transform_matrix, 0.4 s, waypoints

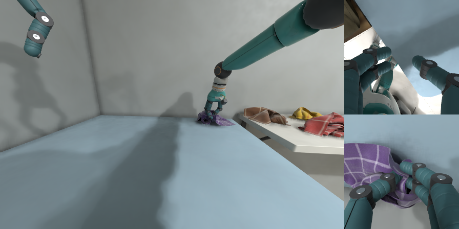R 683 -442 20, 29 -9 -95, 17 99 -4, 0, tips 0 -6 147, 12 6 148, -12 6 148. L 446 130 240, -2 -11 -99, 56 -82 8, 29, tips 0 24 145, 12 -22 147, -12 -22 146. Base. Head -20 15. Camera 189 -32 185, 91 -33 -26, -34 -94 0
right matrix: -0.941 0.166 0.293 0.683 0.147 0.985 -0.087 -0.442 -0.304 -0.039 -0.952 0.020; gripper: 0.000; thumb: 0.000 -0.006 0.147; index: 0.012 0.006 0.148; middle: -0.012 0.006 0.148
left matrix: 0.828 0.560 -0.017 0.446 0.555 -0.824 -0.113 0.130 -0.077 0.084 -0.993 0.240; gripper: 0.029; thumb: 0.000 0.024 0.145; index: 0.012 -0.022 0.147; middle: -0.012 -0.022 0.146
base: 0.000 0.000 0.000
head: -0.348 0.260

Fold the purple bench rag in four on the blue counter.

right matrix: -0.942 0.167 0.291 0.677 0.148 0.985 -0.087 -0.424 -0.301 -0.039 -0.953 0.092; thumb: 0.000 0.025 0.126; index: 0.012 -0.021 0.133; middle: -0.012 -0.021 0.132
left matrix: 0.745 0.667 -0.023 0.459 0.629 -0.713 -0.311 0.114 -0.224 0.217 -0.950 0.233; gripper: 0.030; index: 0.012 -0.023 0.147; middle: -0.012 -0.023 0.146
base: 0.000 0.000 0.001
head: -0.346 0.261
